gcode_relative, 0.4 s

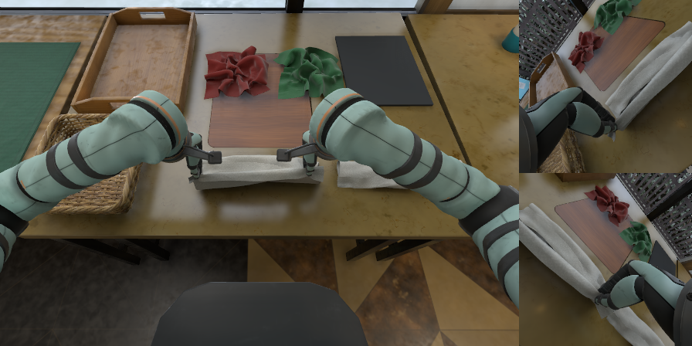R 412 -98 88, -27 0 -96, 96 0 -27, 0, tips 10 31 105, 15 42 105, 3 42 106. L 407 126 88, -28 0 -96, -96 0 28, 0, tips 12 -30 105, 15 -40 105, 4 -40 105. Base. Head 0 52. Camera 162 0 543, 46 0 -89, 0 -100 0

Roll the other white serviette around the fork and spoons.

T1 G91 G1 X21.1 Y0.1 Z6.2 A0.4 B3.8 C0.0 S0.1
T2 G91 G1 X21.6 Y-0.7 Z5.9 A0.0 B3.8 C0.0 S0.0
